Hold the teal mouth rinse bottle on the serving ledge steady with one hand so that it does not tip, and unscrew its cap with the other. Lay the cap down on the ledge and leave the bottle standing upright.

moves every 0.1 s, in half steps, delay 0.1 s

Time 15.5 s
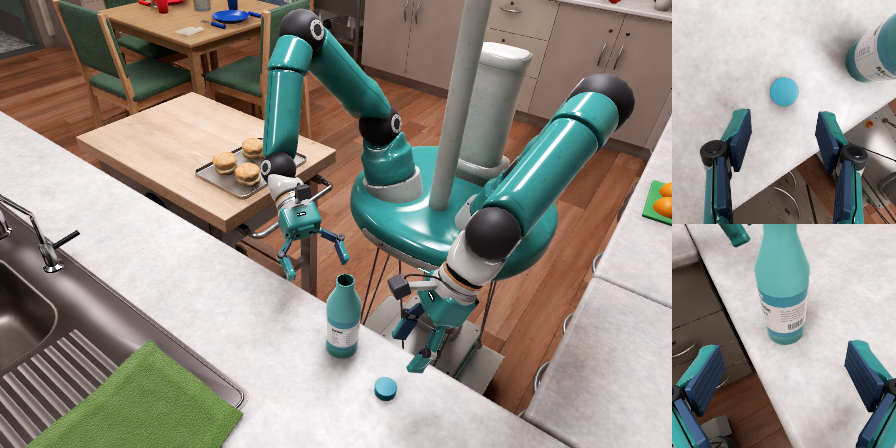C538 R497657416540543419410500456096e483579511 L533656372461591488474502597055e603576427

hold
hold
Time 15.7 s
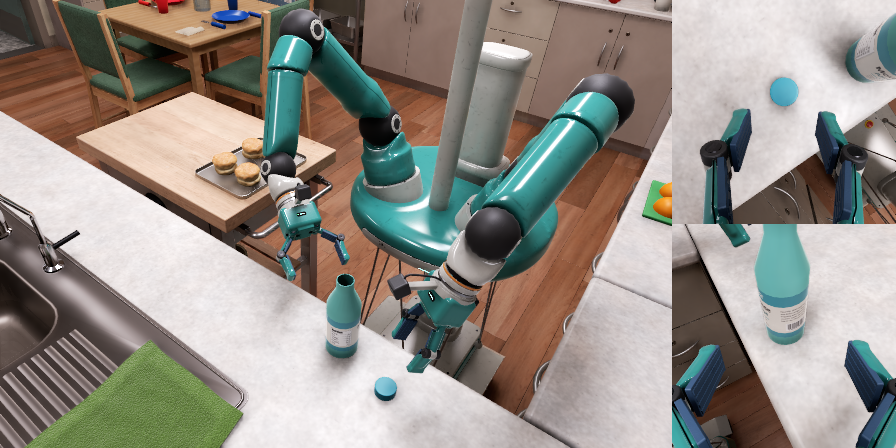C538 R497657416540543419410500456096e483579511 L533656372461591488474502597055e603576427

done
